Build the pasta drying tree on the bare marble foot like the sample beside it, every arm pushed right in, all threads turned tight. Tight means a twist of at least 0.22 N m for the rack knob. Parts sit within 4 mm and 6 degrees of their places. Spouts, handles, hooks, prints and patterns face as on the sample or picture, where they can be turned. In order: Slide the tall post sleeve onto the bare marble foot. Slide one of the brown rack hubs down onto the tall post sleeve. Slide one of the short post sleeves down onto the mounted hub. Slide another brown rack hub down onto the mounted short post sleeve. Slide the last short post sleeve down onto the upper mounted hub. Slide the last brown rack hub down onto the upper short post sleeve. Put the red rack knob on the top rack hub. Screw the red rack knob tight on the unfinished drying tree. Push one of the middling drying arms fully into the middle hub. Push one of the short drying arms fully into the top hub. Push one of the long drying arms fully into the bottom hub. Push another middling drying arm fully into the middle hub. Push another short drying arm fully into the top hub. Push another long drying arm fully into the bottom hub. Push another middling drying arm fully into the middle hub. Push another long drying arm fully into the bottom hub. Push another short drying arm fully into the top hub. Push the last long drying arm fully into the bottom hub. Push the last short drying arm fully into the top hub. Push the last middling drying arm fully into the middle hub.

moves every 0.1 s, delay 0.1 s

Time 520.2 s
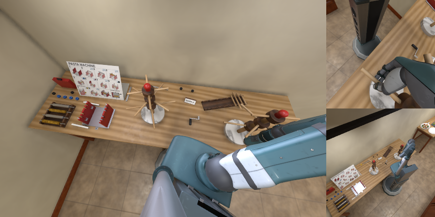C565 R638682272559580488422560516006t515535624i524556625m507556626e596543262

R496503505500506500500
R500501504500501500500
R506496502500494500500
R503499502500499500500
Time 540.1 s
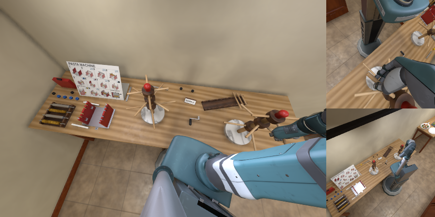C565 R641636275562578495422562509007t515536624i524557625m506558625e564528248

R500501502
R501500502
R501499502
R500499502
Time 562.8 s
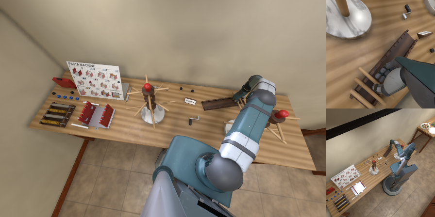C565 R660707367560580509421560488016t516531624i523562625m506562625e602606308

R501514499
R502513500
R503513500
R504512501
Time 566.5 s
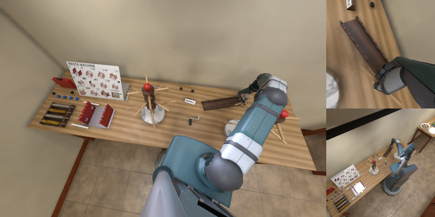C565 R657697356518580443477560577007t515536624i524558625m506558625e605598305

R501491492500531500500
R501490491500531500500
R500491490500532500500
R499491490500531500500
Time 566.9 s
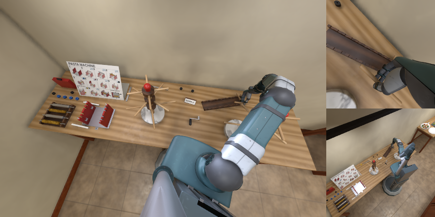C565 R656693352489580442516559579007t516536624i524558625m507558625e606593302

R499491490500531500500
R499491490500532500500
R499491491500532500500
R499491491500531500500
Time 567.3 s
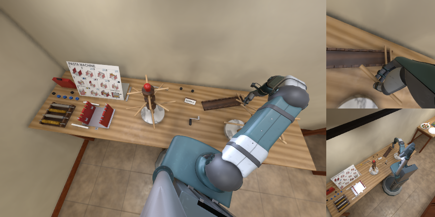C565 R654689348463580454551559563007t516536624i524558625m507558625e607586298

R499491491500531500500
R499492491500531500500
R499492491500531500500
R499491491500532501500
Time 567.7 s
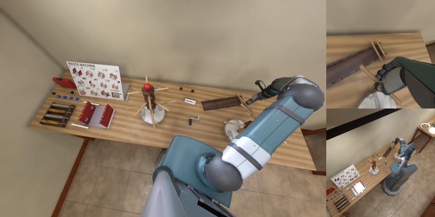C565 R653686345446581477574559533007t516536624i524558625m507558625e607578295

R499490489500532501500
R499491488500529501500
R499493489500521500500
R499496490500513500500
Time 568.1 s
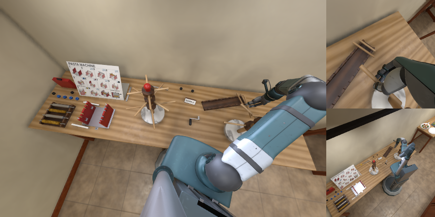C565 R653682341440580504580560495007t516536624i524558625m507558625e606571290

R499498494
hold
hold
hold
hold
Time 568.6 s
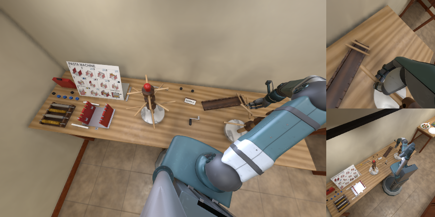C565 R652681339441580511579560486007t516536624i524558625m507558625e605568288

R500501498t501511497i499495498m499495498
R499501496499500501500t501510497
R499500495499499501500t501509497m500496498
R499501494499499501500
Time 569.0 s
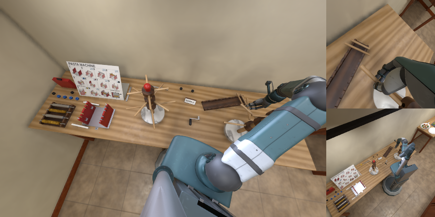C565 R652681338440580510578560486008t516536624i524558625m506558625e605568288

R499501494499499501500i499496499
hold
R500500499t501509498
Rt501508498
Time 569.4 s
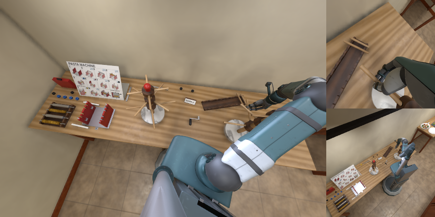C565 R652681336440579509578561486008t516536624i524558625m507558625e606568288

hold
hold
R500500499
R500501499
R500501499
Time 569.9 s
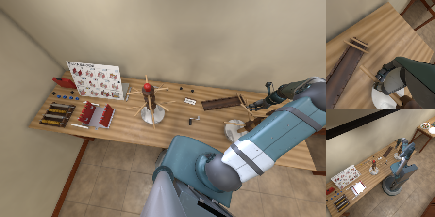C565 R652681336440579509578561486008t516536624i524558625m507558625e606567288

R500501499
R499501498
R499501498
R500501498
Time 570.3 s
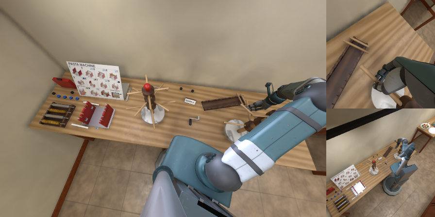C565 R651682335439579509578561486008t516536624i524558625m507558625e606567287

hold
R500500498
R499499498
R499499498
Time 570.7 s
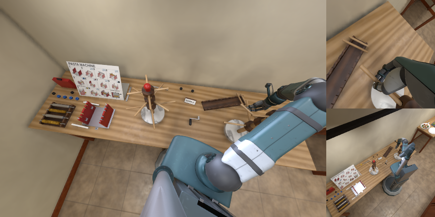C565 R651682334440579509578561486008t516536624i524558625m507558625e606567287

Rt500510497
Rt500511496i499495498
Rt500512496i499494498m499495498
R500499499500499500500t500514495i499493497m499493497
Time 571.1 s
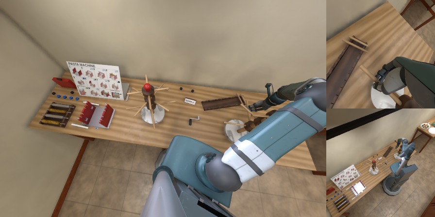C565 R651682334440579509578561487008t517536624i524558625m507558625e606567287

R497499500501496499500t501521491i498489495m499489495
R495500499501496499500t501523491
R503501497500506499500i498488496
R510502495500514500500
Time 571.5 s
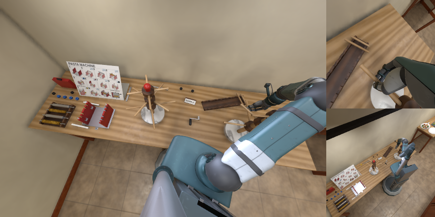C565 R650682334440580507579560490007t517537624i524558625m507558625e605566287

R500501498500500500500
R488499502500485500500t501520492i498489496m498490496
R497499499500498500500t501522491i497488495m498489495
R511501495500515500500
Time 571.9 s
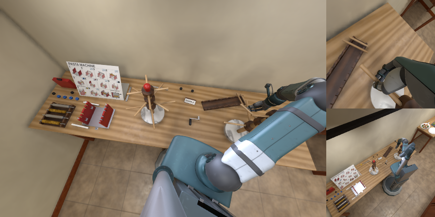C565 R650682334440580507579560490006t517537624i524558625m507558625e605566287

R503501497500502500500
R488498502500485500500
R494499500500497500500
R509502494500514500500
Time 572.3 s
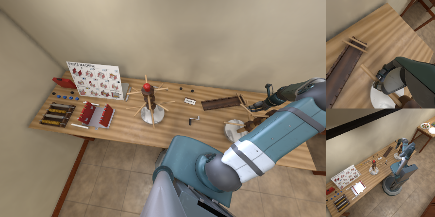C565 R650682334440580507579560490006t517537624i523558625m506558625e604566287

R504501496500503500500
R489498501500486500500
R494499499500497500500t500522491
R508503494500514500500
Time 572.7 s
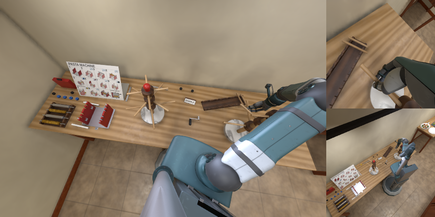C565 R650682334441580508580560491006t517537624i523558625m506558625e604565286

R503501496500503501500
R490496501499486501500
R495499499499497500500
R508504494500514500500
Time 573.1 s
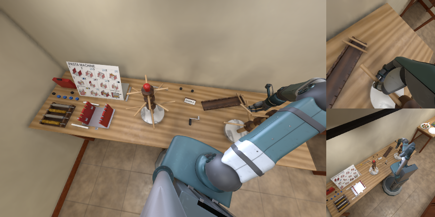C565 R650682334440580508579560490006t517537624i523558625m506558625e604565286

R503501496500503500500
R490495500500487500500
R495498499500497500500t499522491
R508504495500513500500
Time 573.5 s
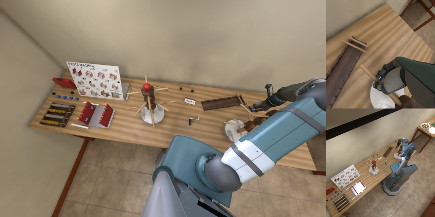C565 R650682333441580508580560490006t517537624i523558625m506558625e604565286

R503501496500503501500
R491495500499487501500
R495499499500497500500
R507505495500512500500
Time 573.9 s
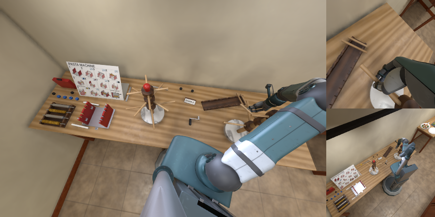C565 R650682333440580508579560490006t516537624i523558625m506558625e604565286

R502501496500502501500
R491495500500488501500
R495499499500498500500
R507505495500512500500
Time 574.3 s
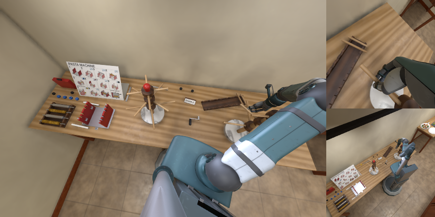C565 R650682333440580508579560490006t516537624i523558625m506558625e604565286

R503501497500502500500
R492494500500488500500
R496498499500497500500
R506506495500512500500
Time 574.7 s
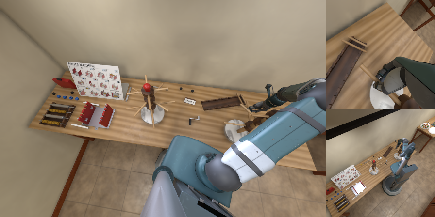C565 R650682333441580508580560490006t516537624i523558625m506558625e604565286

R502502497500503501500
R492494500500488501500t499521491
R496498499500497500500
R506505495500511500500
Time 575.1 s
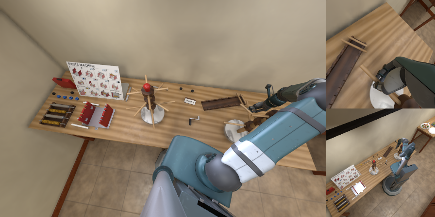C565 R650682333441580508579560490006t516537624i523558625m506558625e604565286

R502502497500503501500
R492495500500489501500
R496498499500497500500
R506505495500510500500
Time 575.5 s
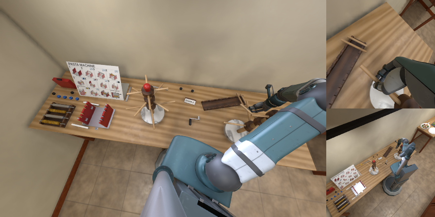C565 R650682332441580508579560489006t516537624i523558625m506558625e604565286

R502502497500502500500
R492495500500490500500
R496497499500497500500
R505504496500509500500
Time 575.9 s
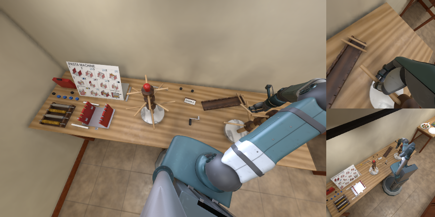C565 R650682332441580509579560489006t516537624i523558625m506558625e604564286

R505504496500506501500
R499499499500498501500
R496497500500496500500t498522491
hold
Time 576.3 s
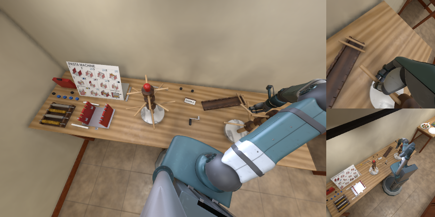C565 R651682332441580512579560485006t516537624i523558625m506557625e605565285

hold
hold
R496498499500496500500
R495497499500495500500
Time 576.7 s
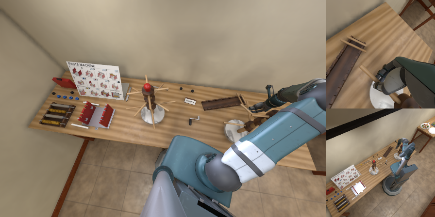C565 R651682332441580511579560486006t515537624i523558625m506558625e605565285

R501502496500504500500
R507506494500511501500
R500501496500500501500
R491494499500489500500
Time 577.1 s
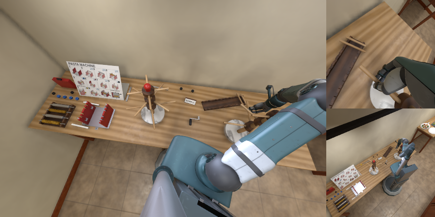C565 R652683331442580513578560483006t515537624i523558625m506558625e606565285

R496498498500498500500
R505505495500509500500
R502502496500502501500
R493495499500491501500
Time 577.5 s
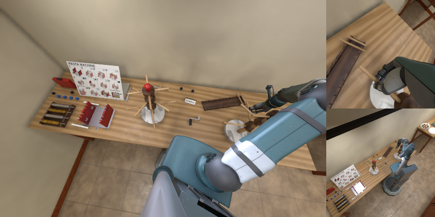C565 R652682331442580513579560484006t515537624i523558625m506558625e606565285

R496498498500498500500
R505504495500509500500
R502502496500501500500
R494496499500490500500
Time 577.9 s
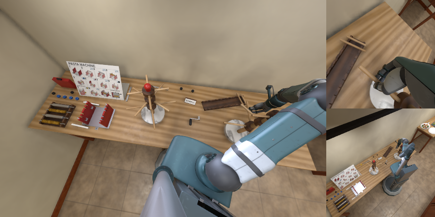C565 R652682331442580513578560483006t515537624i523558625m506558625e606565285

R496498498500498500500
R504504495500509500500
R501502497500502501500
R494496499499491501500
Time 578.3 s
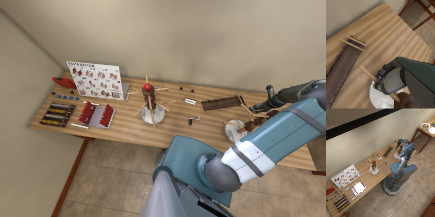C565 R652682331442580513579559484006t515537624i523558625m506558625e606564284

R497498498500498500500
R504504495500508500500
R501502496500501500500
R494496499500492500500
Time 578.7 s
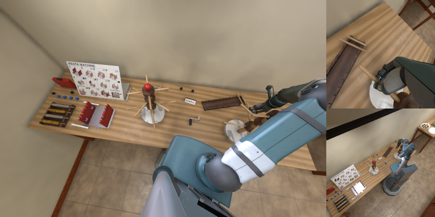C565 R652682330442580512579560484006t515537624i523558625m506558625e606564284

R497498498500498500500
R503504495500508501500
R501502497500502501500
R495496499500492500500
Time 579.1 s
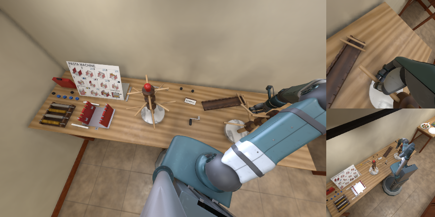C565 R651682330441580513578560484006t515537624i523558625m506558625e605564284

R497498498500498500500
R503504496500507500500
R501502497500501501500
R495496499500492501500
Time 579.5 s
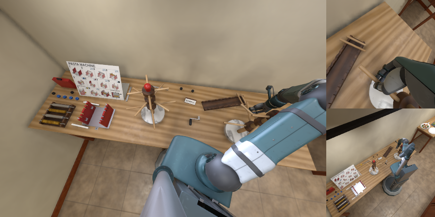C565 R651682330442580512579560484006t515537624i523558625m506558625e606564284

R497498497500499500500
R503504495500508500500
R500502497500501501500
R494497499500492501500
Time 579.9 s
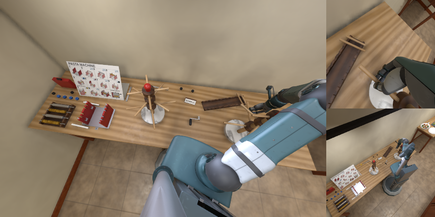C565 R651682330442580513579560484006t515537624i523558625m506558625e606564284

R497498497500498500500
R503503495500507500500
R501501497500501500500
R495497499500493501500
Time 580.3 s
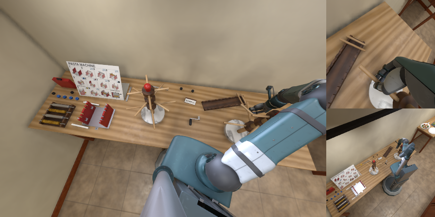C565 R651682330442580512579560484006t515537624i523558625m506558625e606564284

R497499497500499500500
R503504496500507500500t498521491
R500501497500501501500
R495497498500493501500
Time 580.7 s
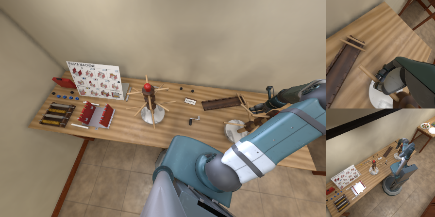C565 R651682330442580512579560484006t515537624i523558625m506558625e606564284

R497499497500498500500
R503504496500507500500
R500501497500502501500
R495497498500493501500
